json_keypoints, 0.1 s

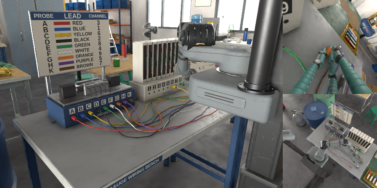R 486 -491 26, 0 -81 -59, 0 -59 81, 27. Base. Camera -257 768 480, 69 -65 -33, -69 -73 0
{"arm": {"points": [486.5, -393.7, 96.7, 486.3, -477.0, 7.2, 486.3, -504.6, 45.1]}, "base": [0.0, 0.0, 0.000]}

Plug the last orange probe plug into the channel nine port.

{"arm": {"points": [486.9, -394.5, 91.8, 487.0, -477.7, 2.2, 487.0, -505.3, 40.1]}}
